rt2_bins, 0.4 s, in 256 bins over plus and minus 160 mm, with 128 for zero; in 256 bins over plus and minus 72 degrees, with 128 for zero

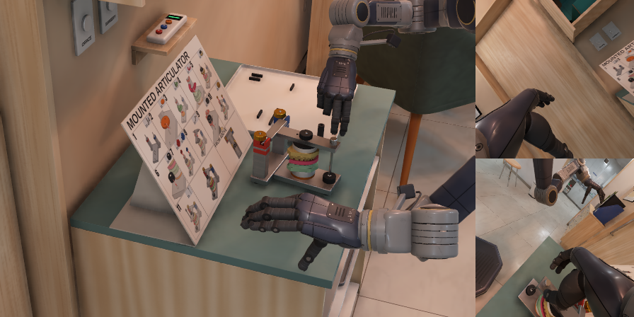R 371 -141 170, 2 3 -100, 20 98 3, 40, tips 15 20 125, 24 75 126, 6 74 126, -10 41 59, -22 41 54. L 532 386 278, 65 -17 -74, -72 19 -67, 96, tips 15 12 123, 21 -106 124, 4 -106 125, -13 -107 122, -28 -104 102. Base. Camera 618 1324 1054, -2 -83 -56, -100 0 3

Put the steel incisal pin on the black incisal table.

0 82 117 161 128 128 128 96 128 126 128 128 130 128 128 130 128 128 128 130 128 128 130 128 128 128 128 128 128 0 128 128 128 128 128 128 128 128 128 128 128 128 128 128 128 128 128 128
